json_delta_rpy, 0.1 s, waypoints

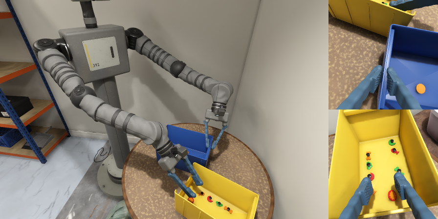R 849 -12 87, 69 19 -70, 27 -96 0, 40. L 767 176 110, 28 -50 -82, -87 -48 0, 2. Camera 1058 -296 661, -67 50 -56, 61 79 -2

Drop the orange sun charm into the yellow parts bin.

{"right": {"position": {"x": -40.4, "y": 6.5, "z": 53.2}, "rotation": {"roll": 0.3, "pitch": 0.4, "yaw": -0.1}}, "left": {"position": {"x": 0.3, "y": -0.2, "z": 0.0}, "rotation": {"roll": -0.6, "pitch": 0.0, "yaw": -0.3}, "grip": 0.00}}
